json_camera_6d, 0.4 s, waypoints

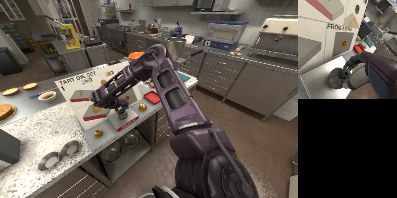R -160 70 599, -1 76 65, 45 -58 68, 26, tips 13 20 105, 20 59 105, 6 60 106, -8 33 55, -18 33 50. Base. Head -43 41. Camera 534, 0 -76 -65
{"arm": {"position": [-0.160, 0.070, 0.599], "rotation": [-0.892, -0.300, 0.338, 0.452, -0.580, 0.678], "gripper": 0.026, "thumb": [0.013, 0.020, 0.105], "index": [0.020, 0.059, 0.105], "middle": [0.006, 0.060, 0.106], "ring": [-0.008, 0.033, 0.055], "little": [-0.018, 0.033, 0.050]}, "base": [0.000, 0.000, 0.000], "head": [-0.745, 0.711]}

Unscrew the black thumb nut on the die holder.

{"arm": {"position": [-0.160, 0.068, 0.598], "rotation": [-0.805, -0.386, 0.450, 0.593, -0.526, 0.609], "gripper": 0.008, "thumb": [0.016, 0.052, 0.091], "index": [0.018, 0.043, 0.100], "middle": [0.005, 0.043, 0.098], "ring": [-0.008, 0.034, 0.053], "little": [-0.017, 0.033, 0.048]}, "base": [0.000, 0.000, 0.000], "head": [-0.737, 0.712]}
